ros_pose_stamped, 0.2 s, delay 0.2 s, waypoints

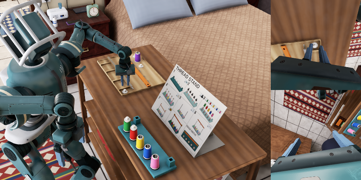R 414 -290 369, 0 0 -100, 0 100 0, 110. L 217 489 93, -1 0 -100, -86 -52 1, 22. Base. Camera 953 -899 1220, -35 72 -60, 90 43 0
right_pose: {position: {x: 0.4143, y: -0.2904, z: 0.3693}, orientation: {x: 0.000, y: 1.000, z: 0.000, w: 0.000}}
right_gripper: {position: 0.1100}
left_pose: {position: {x: 0.2174, y: 0.4886, z: 0.0928}, orientation: {x: 0.871, y: -0.491, z: -0.002, w: 0.004}}
left_gripper: {position: 0.0217}
base: {forward: 0.0000, left: 0.0000, turn_left: 0.000}

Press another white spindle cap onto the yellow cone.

right_pose: {position: {x: 0.4147, y: -0.2905, z: 0.3696}, orientation: {x: 0.000, y: 1.000, z: 0.000, w: 0.000}}
left_pose: {position: {x: 0.1999, y: 0.5157, z: 0.0788}, orientation: {x: 0.902, y: -0.432, z: -0.004, w: 0.002}}
base: {forward: 0.0003, left: -0.0006, turn_left: -0.001}
